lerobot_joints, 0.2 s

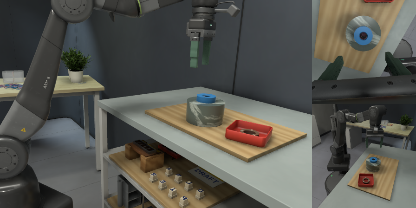R joints -51 33 37 0 110 50, 454 388 1074, 0 0 -100, 2 -100 0, 90. Torso joints 253. Base. Camera 720 -347 1154, -47 84 -27, 87 50 3
{"j1.pos": -51.4, "j2.pos": 32.9, "j3.pos": 37.1, "j4.pos": -0.2, "j5.pos": 109.9, "j6.pos": 50.4, "grip.pos": 82, "t1.pos": 253.2, "forward.pos": 0.0, "left.pos": 0.0, "turn_left.pos": 0.0}

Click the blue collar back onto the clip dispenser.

{"done": true}
